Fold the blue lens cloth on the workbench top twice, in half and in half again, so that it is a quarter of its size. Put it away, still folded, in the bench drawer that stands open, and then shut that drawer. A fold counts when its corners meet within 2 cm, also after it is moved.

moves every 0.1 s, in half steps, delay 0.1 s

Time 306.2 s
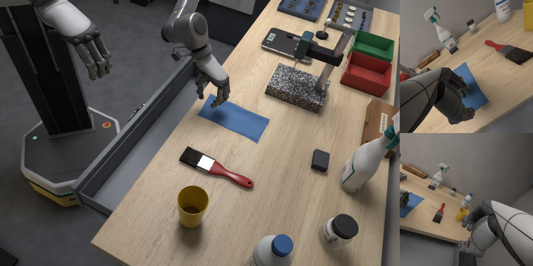C551 R449610383516598493573483434032t515527634i525575635m506575635r489575631e341558369 L520669421491600499412493547032t515473634i525426635m506425635r489425631e505589520

L498524503
L498516503
L497510500
L497506500
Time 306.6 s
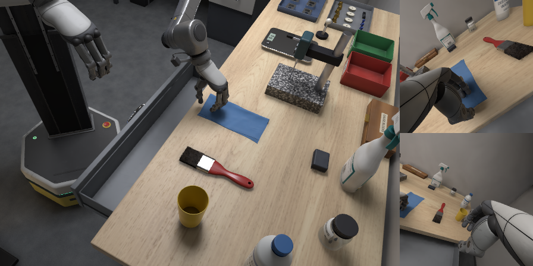C551 R449610383516598493573483434032t515527634i525575635m506575635r489575631e341558369 L520674421492600498412493547032t515473634i525426635m506425635r489425631e504593520

hold
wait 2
L498498503
L498500503
L497502500
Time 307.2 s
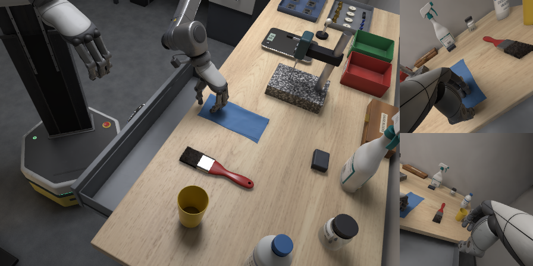C551 R449610383516598493573483434032t515527634i525575635m506575635r489575631e341558369 L520674421492600498412493547032t515473634i525426635m506425635r489425631e504594520

L497502500
hold
L496500502
L496502502
Lm501499501
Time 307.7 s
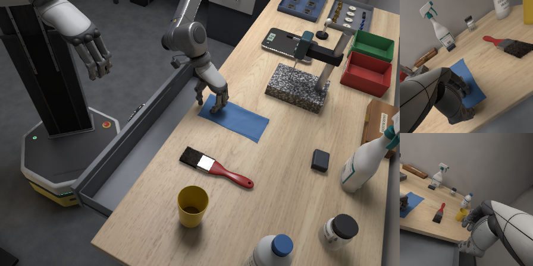C551 R449610383516598493573483434032t515527634i525575635m506575635r489575631e341558369 L520675421492600498412494547032t515473634i525426635m506426635r489425631e504595520

hold
Li499499500
Lm500499501
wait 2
L492502504
L484502508m500498501
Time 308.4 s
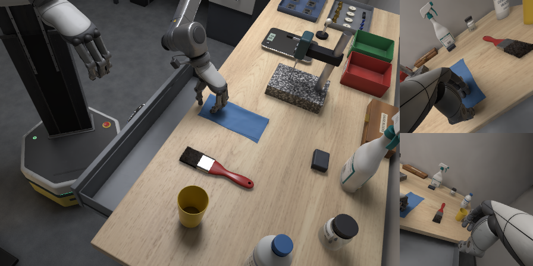C551 R449610383516598493573483434032t515527634i525575635m506575635r489575631e341558369 L520675421492600498412494547032t515473634i524425635m507426635r489425631e504595520

L475502514502500501500i501500500
L467502519
L463502521m500499501
L466504520498502499500
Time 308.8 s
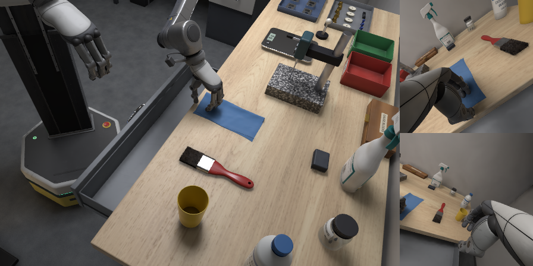C551 R449610383516598493573483434032t515527634i525575635m506575635r489575631e341558369 L515675424492600498412494547033t515473634i525425635m507425635r489425631e504595521

L470504518496502492500
L475506514492500484500
L480510511487500476500
L484512508483500468500m500500501
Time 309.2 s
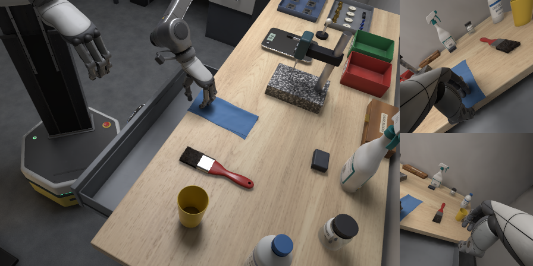C551 R449610383516598493573483434032t515527634i525575635m506575635r489575631e341558369 L510676426500600494412503548033t515473634i525425635m507424635r489425631e502597525

L486514510481500465500m499501501
L487514508479500463500
L488514506481500467500m499502500e472562515
L491514506484500471500m500503500
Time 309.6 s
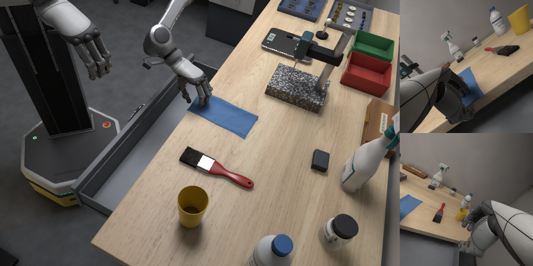C551 R449610383516598493573483434032t515527634i525575635m506575635r489575631e341558369 L509677427525595481416531546033t515473634i525425635m506423636r489425631e497609530

L494510505488500479500
L495508504492500487500m500504499
Lm500505499
L496504502498500499500
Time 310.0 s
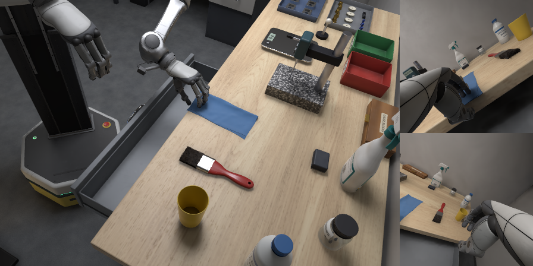C551 R449610383516598493573483434032t515527634i525575635m506575635r489575631e341558369 L509678427537589474422545543034t515473634i525425635m506423636r489425631e493617532

Lm500506498
hold
L498502503500500500500t500499500i500502500m500504498r500501500
L497504505497498493500t501496500i500505500m500502499r500505500
L493504507494498488500t501493500i500508500m500501500r500508500
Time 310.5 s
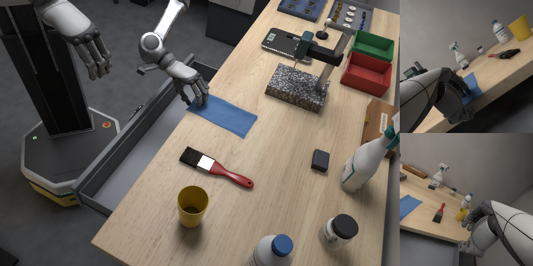C551 R449610383516598493573483434032t515527634i525575635m506575635r489575631e341558369 L509678427538588473422546542032t515473634i525426635m506425635r489425631e492619532

L490504508490498483500t502490500i500505500m500499500
L487504508486500478500t500497500i499507499r500505500
L486506510485500472500t500498500i499507499m500499500r500504500
L484504508483500468500t500501500i499502499r500501500e477540498
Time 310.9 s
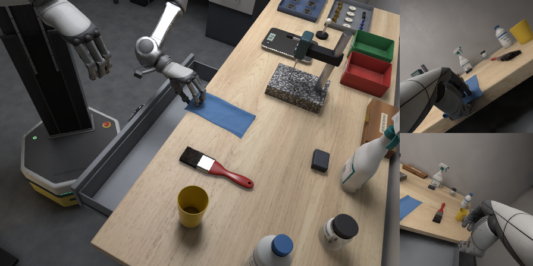C551 R449610383516598493573483434032t515527634i525575635m506575635r489575631e341558369 L508679428548582468427557538022t516465634i525430636m506424635r489432631e489623533

L485504507485500470500t501490497i499507498m500503499
L487502505487500474500t500501500i500502500m500501500r500501500
L492498504492500484500t500499501i500503501m500504501r500502500
Lm500506501
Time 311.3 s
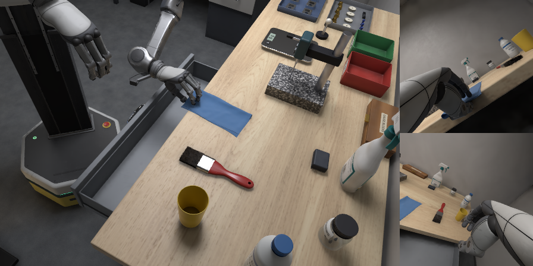C551 R449610383516598493573483434032t515527634i525575635m506575635r489575631e341558369 L506679429563567461441574531015t517461633i524435635m506426634r489434631e485631533

Li500502500m500509500
Lm500506500
Lm500505500
L497498500t501486496i499510497m500503499r500503500
